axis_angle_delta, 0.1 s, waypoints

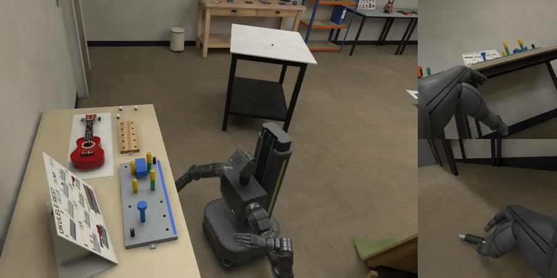R 393 -299 33, -35 61 -71, 87 50 0, 17, tips 13 19 105, 13 60 105, 5 36 63, -9 34 56, -18 33 50. L 311 382 686, 56 -64 -53, -66 4 -75, 81, tips 13 10 103, 18 -89 104, 3 -90 105, -11 -90 102, -24 -88 86. Base. Camera 901 1030 1844, -40 -71 -58, -90 43 9

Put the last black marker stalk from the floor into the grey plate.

right position: -0.9 1.7 -2.1; rotation: -0.27 0.96 -0.03 0.4; gripper: 1.6; thumb: 0.0 0.1 0.0; index: 0.0 -0.1 0.0; middle: 0.1 0.0 -0.1; ring: 0.0 0.0 0.0; little: 0.1 0.0 -0.1
left position: -0.1 0.0 0.0; rotation: 0.29 0.84 -0.46 0.5
base: -0.1 0.0 0.0
